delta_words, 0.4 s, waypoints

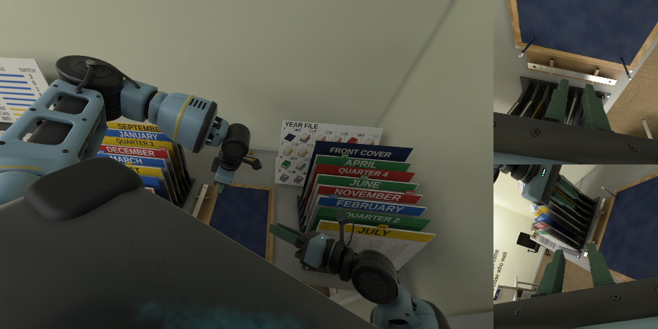R 81 444 205, -78 28 56, 56 71 43, 30. L -88 477 372, -30 95 5, -16 0 -99, 21. Base. Head 30 45. Camera 681, 0 71 71, 100 0 0

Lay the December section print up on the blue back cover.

R right 0 L left 95 up 83 away 68 tipnear 7 ccw 2 tipright 10 B500500500
